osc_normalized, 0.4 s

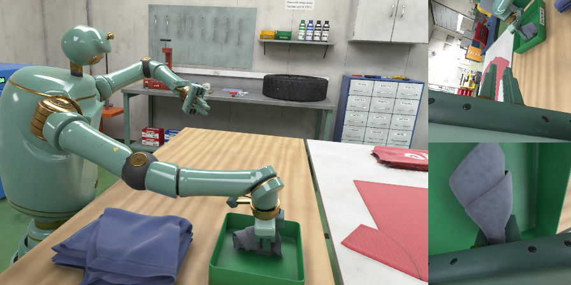R 662 -457 31, 22 27 -94, 30 89 33, 15. L 549 -20 303, 34 -91 -24, -28 15 -95, 12. Base. Camera 368 -1188 525, 18 94 -28, 98 -17 5

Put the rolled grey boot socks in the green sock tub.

[-0.001, -0.003, 0.005, 0.000, 0.000, 0.000, 0.51, 0.000, 0.000, 0.000, 0.000, 0.000, 0.000, 0.77, 0.000, 0.000, 0.000]
